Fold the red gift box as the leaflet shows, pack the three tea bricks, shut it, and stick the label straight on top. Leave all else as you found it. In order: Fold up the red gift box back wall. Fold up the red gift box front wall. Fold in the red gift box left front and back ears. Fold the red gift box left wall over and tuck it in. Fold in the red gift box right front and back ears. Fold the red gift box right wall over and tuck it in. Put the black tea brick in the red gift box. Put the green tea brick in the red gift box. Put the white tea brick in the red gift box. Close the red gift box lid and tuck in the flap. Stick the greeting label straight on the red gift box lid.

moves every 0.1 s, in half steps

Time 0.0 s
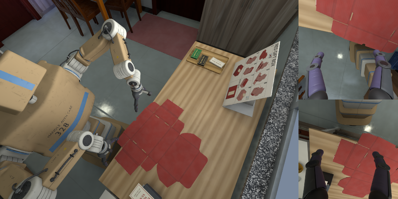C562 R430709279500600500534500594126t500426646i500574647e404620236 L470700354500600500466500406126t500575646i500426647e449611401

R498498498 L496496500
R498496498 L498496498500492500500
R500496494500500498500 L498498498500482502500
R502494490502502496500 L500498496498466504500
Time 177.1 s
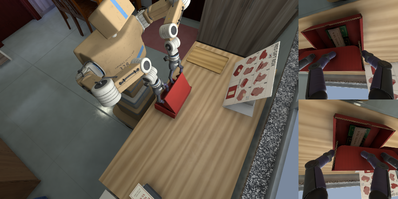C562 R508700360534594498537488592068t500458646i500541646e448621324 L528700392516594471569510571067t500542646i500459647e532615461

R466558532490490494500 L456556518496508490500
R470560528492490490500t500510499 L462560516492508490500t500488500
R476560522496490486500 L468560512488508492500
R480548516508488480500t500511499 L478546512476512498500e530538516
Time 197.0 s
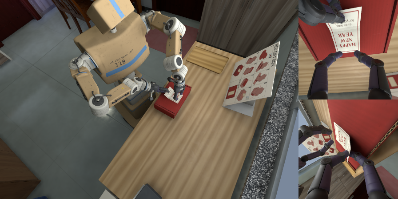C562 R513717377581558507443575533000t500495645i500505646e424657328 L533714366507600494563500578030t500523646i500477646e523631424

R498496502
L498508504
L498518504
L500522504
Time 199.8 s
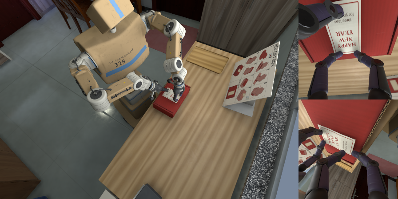C562 R509716379556579523422542546015t500485646i500516647e428648331 L532719366507600494563500578028t500523646i500478647e524634424

R470484504 L486506514t500504501i500496501
R464480506 L478506518
R462478506 L474506520
R464480504t500494500i500506500 L474506520
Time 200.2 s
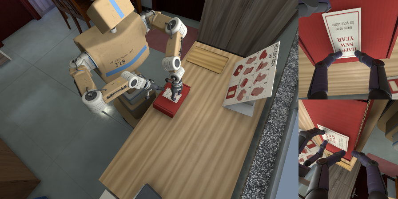C562 R502712380557579523422542546014t500485646i500515647e423646329 L529719369507600494563500578032t500525646i500476647e526632425

R466484492496500492500t500482500i500518500 L472506522
R470484482490500486500t500478500i500522500 L470506524t500501501
R468484474486500480500e456498478 L468506524
R466482472484498478500e446500476 L466506526i500498501
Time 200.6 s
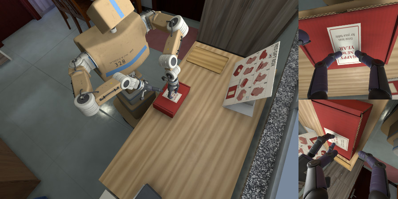C562 R496709375565574517428554543056t500463646i500536647e416644325 L523719372508600494563500578033t500525647i500476647e528631427

R466482472486498478500 L466506524t500499500
R466484470486500478500 L468506524e502498502
R466484470484502478500 L468506524i500499500e500496502
R466484472484500478500 L468504524
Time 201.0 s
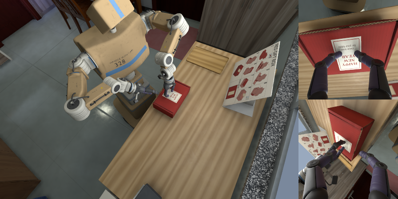C562 R489706368576564510437569536060t500462646i500538647e404647320 L517719376507600494563500578031t500524646i500476647e528630428

R474486478488500482500 L470504524
R482488484492500488500 L474504520t500501500i500499501
R492494494496500494500 L484504514
R498496500 Li500500501
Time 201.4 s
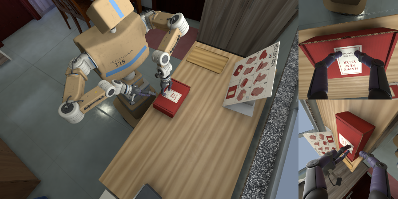C562 R486704365581559507442575533060t500462646i500538647e395651318 L513719379507600494563500578031t500524646i500476647e529629429

hold
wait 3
R500498504
R502498506 Lt500499500i500499500
hold
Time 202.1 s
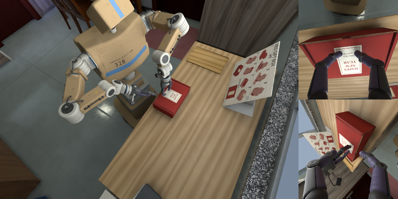C562 R486704365581559507443575533060t500462646i500538647e395651318 L513719379507600494563500578031t500524646i500477647e529629429

Li500499500
Li500501500
Li500501500
L498494506
L500478504
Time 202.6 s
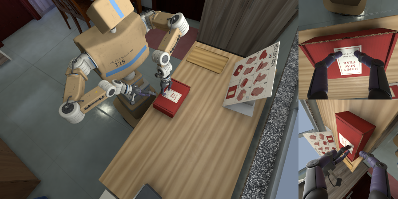C562 R486704365581559507442575533060t500462646i500538647e395651318 L513719379507600495563500578030t500523646i500477647e529629429

L512454512t500513500i500488500
L528436528t500515500i500485500
L540426546e520440554
L548424554e520436564
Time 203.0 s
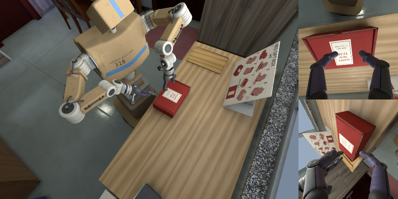C562 R486704365581559507442575533060t500462646i500538647e395651318 L519706385507600494563500577057t500537646i500464647e532621436

L550426556t500502500
L550430554
L542442546e506460554
L530458534e496464538
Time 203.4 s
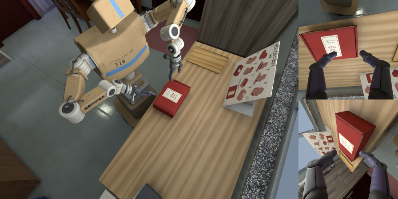C562 R486704365581559507442575533060t500462646i500538647e395651318 L528693395507600494563501578060t500538646i500462647e536611450

L516472522
L506486510
hold
hold
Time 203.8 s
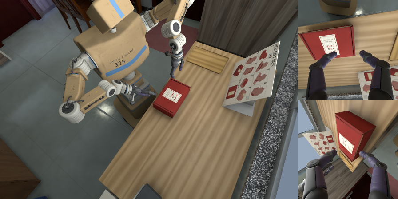C562 R486704365581559507442575533060t500462646i500538647e395651318 L530691397507600494563500578060t500538646i500462647e536608454

hold
hold
hold
R498496502
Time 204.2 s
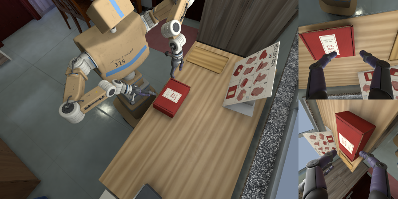C562 R486704365581559507442575533060t500462646i500538647e395651318 L530691397507600495563500578060t500538646i500462647e535608453

hold
hold
hold
